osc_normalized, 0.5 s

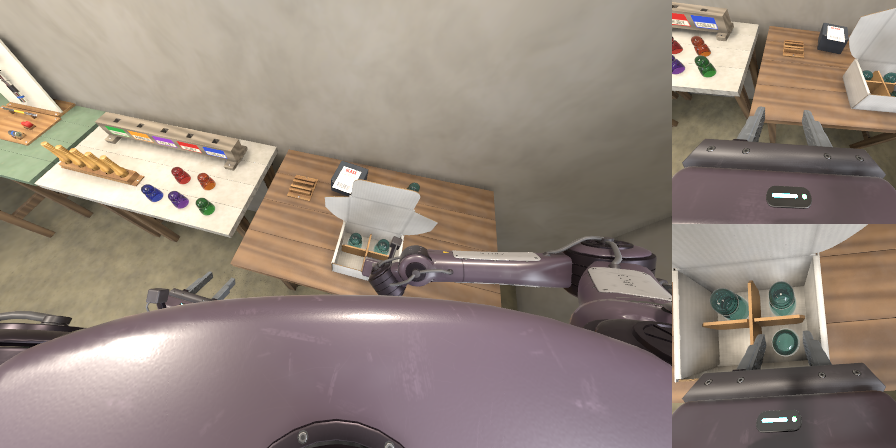R 339 -141 83, 48 -13 -87, -26 -96 0, 53. L 257 298 198, 79 -21 -57, -26 -97 0, 54. Base. Head 0 62. Camera 118 2 769, 47 0 -88, 0 -100 0

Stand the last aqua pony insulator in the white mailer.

[0.019, -0.309, 0.339, -0.044, 0.084, 0.132, -0.36, 0.000, 0.000, 0.000, 0.000, 0.000, 0.000, 0.03, 0.000, 0.000, 0.000, 0.000, 0.000]
